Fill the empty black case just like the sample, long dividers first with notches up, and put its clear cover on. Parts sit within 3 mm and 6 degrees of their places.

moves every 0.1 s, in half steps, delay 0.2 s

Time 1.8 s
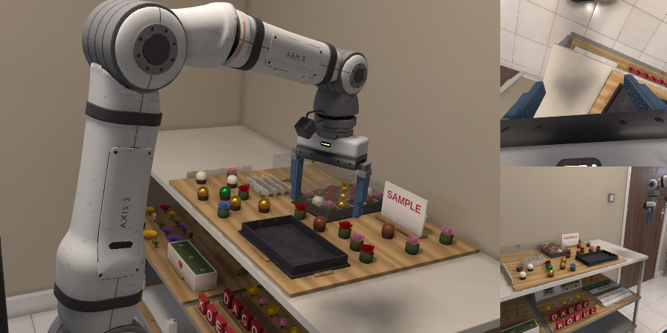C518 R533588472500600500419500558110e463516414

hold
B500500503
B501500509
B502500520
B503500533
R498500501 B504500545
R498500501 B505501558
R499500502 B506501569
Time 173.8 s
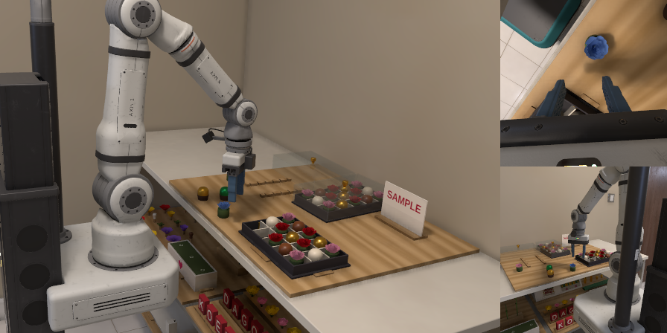C518 R494633593500600499531501595051e435515552

R444494589
R446494588
R448496586
R449500581
R459508564
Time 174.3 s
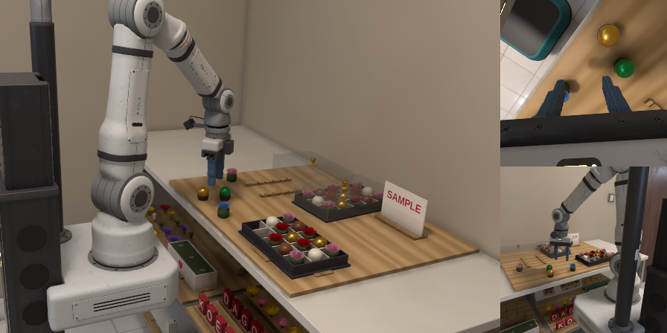C518 R478631618501600499531501595051e436516557

R474520542
R488522524
hold
hold
hold
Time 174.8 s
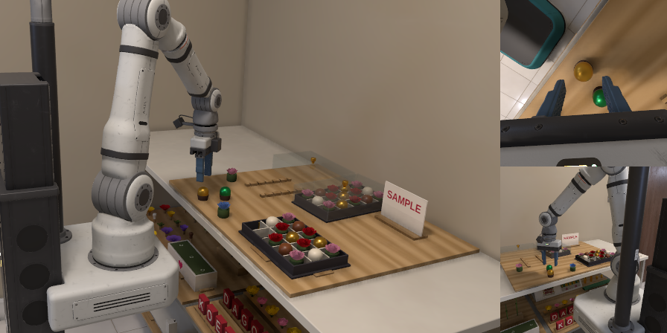C518 R470635631500600499531501595051e439517566

hold
R499514498
R499526498
R502532499
R502532499
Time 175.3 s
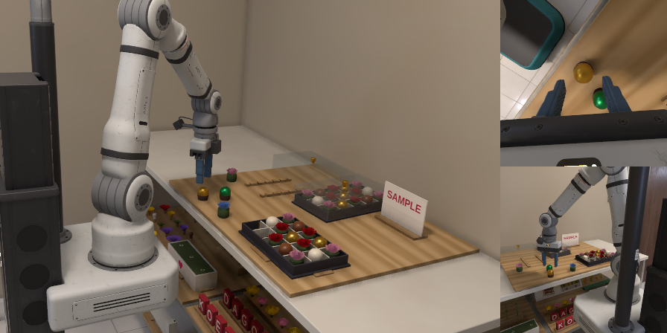C518 R470637631500600500531500595051e439517567

R499530498
R498522499
R500512500
hold
hold
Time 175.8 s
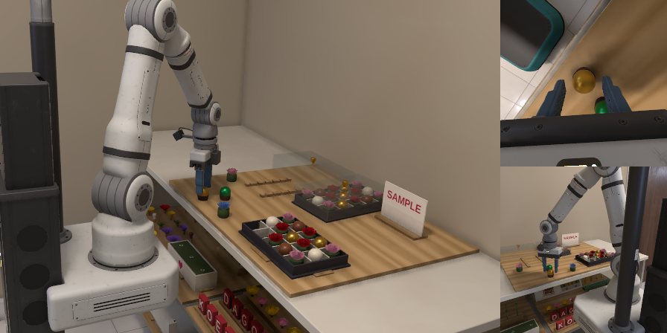C518 R470644630500600500531500595051e442519572

hold
R500498500500498500478
hold
hold
hold
hold
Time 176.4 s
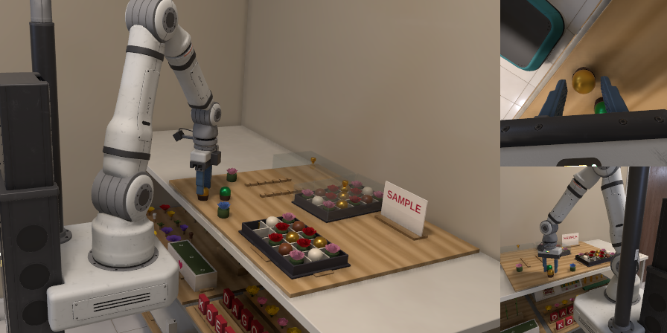C518 R471644630500600500530500595042e442519572

hold
R500498500500500500496
R500482500
R501464498
R508452483
R519452468
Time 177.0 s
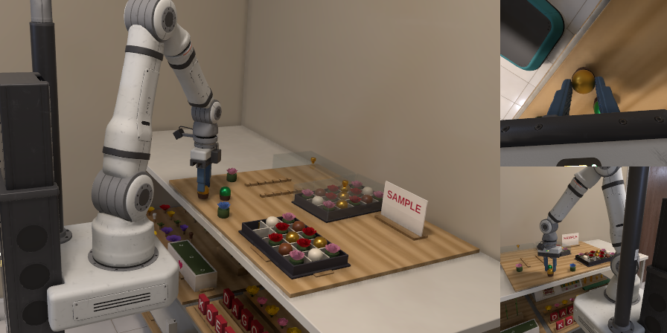C518 R471642631500600500530500595032e441519571

R534462448
R546476430
R553486418
R557492411
R561496408
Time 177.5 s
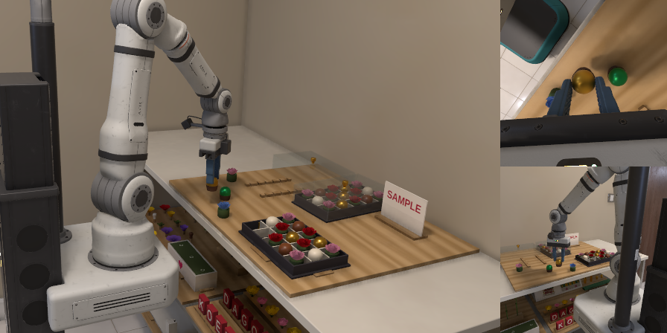C518 R477632620500600500530500595032e437516559

R561498408
R561498408
R561498408
R560498406
R560498406
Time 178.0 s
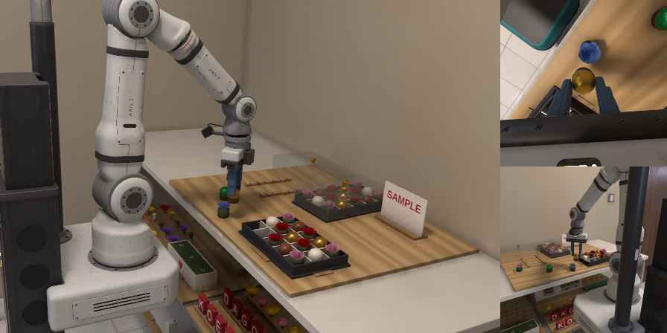C518 R495631593499600501530499595032e434515551

R561498408
R559500410
R551506425
R539514442
R523524467
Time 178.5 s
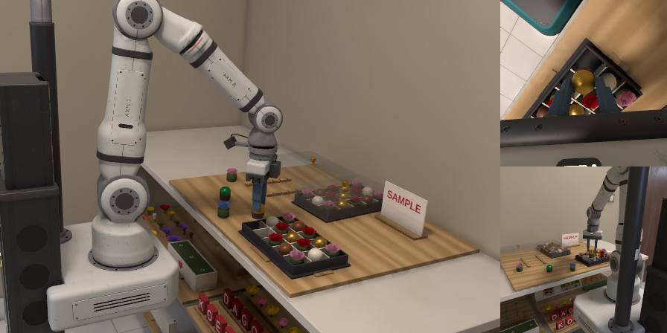C518 R510630569499600501530499595032e438516550

R509534487
R501538498
R500536500
R500532500
R500526500
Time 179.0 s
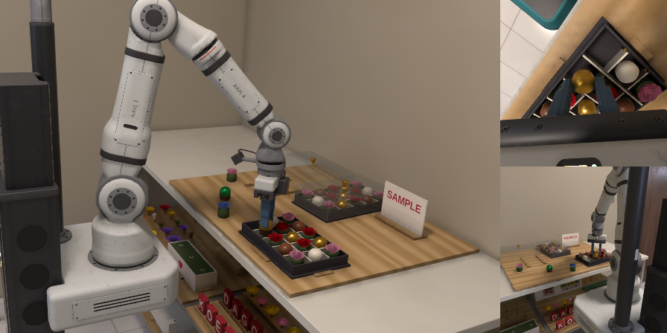C518 R514638563500600500530500595032e446517551

R500514500
hold
R500500500
hold
R500500500500500500518
hold
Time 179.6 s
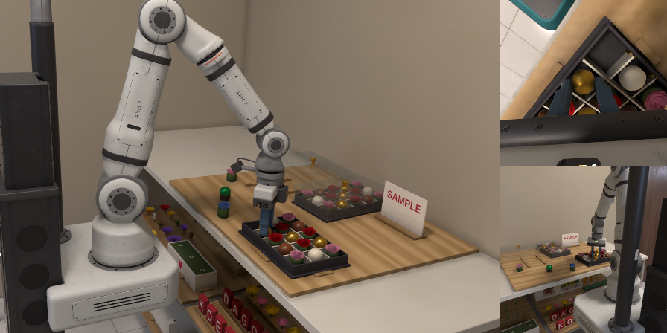C518 R514643563500600500530500595032e450517552

hold
hold
R500496500
R500482500
R499468504
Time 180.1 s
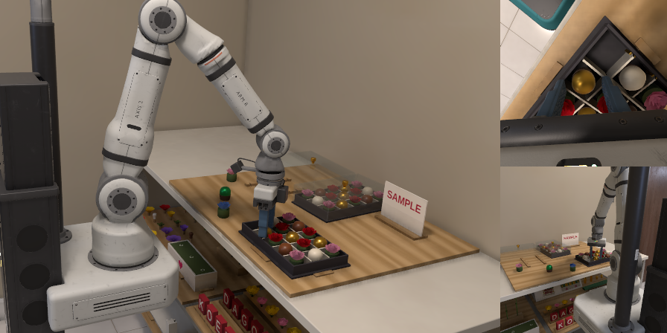C518 R514643563500600500530500595050e451517552

R495468520
R492476539
R486486568
R480492590
R477494603
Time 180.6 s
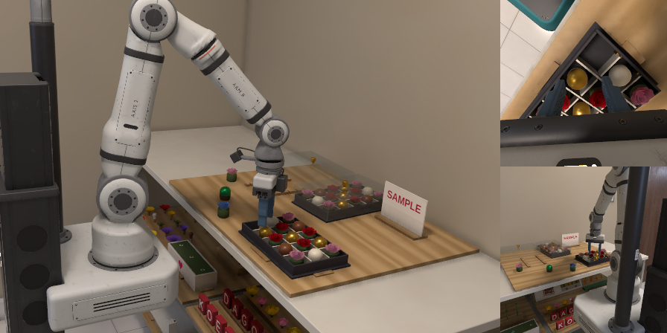C518 R513637567500600500530500595050e445516552

R478494607
R477494609
R477494609
R477494609
R477494609
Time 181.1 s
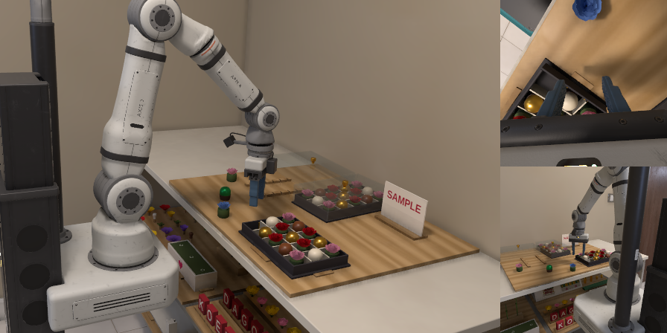C518 R508635594500600499530501595050e446517558

R477494609
R477494609
R477494609
R477494609
R477494609
